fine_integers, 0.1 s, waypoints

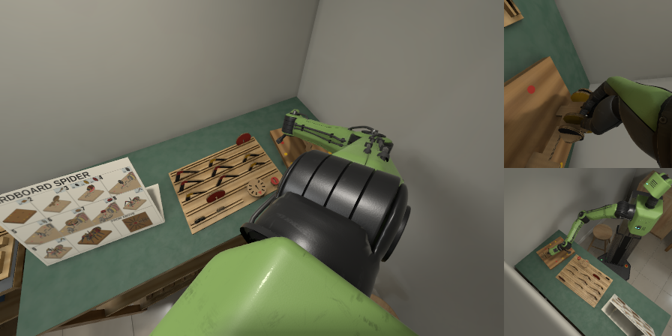R 312 -698 127, -35 -54 -76, 82 -57 3, 2, tips 15 38 124, 25 54 125, 6 55 125, -10 43 56. Base. Head -52 58. Camera 92 -54 793, 33 -42 -85, -79 -62 0
31175,-69764,12693,23688,12158,-8538,151,1521,3805,12422,2451,5427,12527,642,5484,12468,-1003,4282,5581,0,0,0,-9075,10114

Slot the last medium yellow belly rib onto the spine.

31175,-69795,11764,23618,12246,-8510,140,1591,4981,12076,2283,4829,12308,617,4904,12196,-1001,4285,5574,0,0,-11,-9064,10115
